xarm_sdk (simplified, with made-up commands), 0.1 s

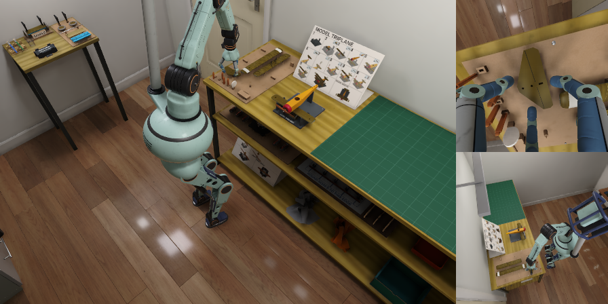R 370 277 837, 0 0 -100, 85 -52 0, 68, tips 0 -42 146, 36 21 147, -36 21 146. Base. Camera -402 -1114 2016, 29 57 -77, 86 -50 -4
arm.set_servo_cartesian([370.3, 277.1, 836.9, -180.0, 0.1, 58.4])
arm.set_gripper_position(408)
arm.move_thumb(0.0, -42.2, 146.4)
arm.move_index(36.5, 21.3, 146.5)
arm.move_middle(-36.3, 20.9, 146.3)
base.move(0.0, 0.0, 0.0)

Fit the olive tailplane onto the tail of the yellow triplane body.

arm.set_servo_cartesian([371.3, 277.1, 826.9, -179.9, -0.1, 58.4])
arm.set_gripper_position(412)
arm.move_thumb(0.0, -41.5, 146.3)
arm.move_index(36.4, 21.4, 146.6)
arm.move_middle(-36.4, 20.9, 146.2)
base.move(0.0, -0.1, 0.0)
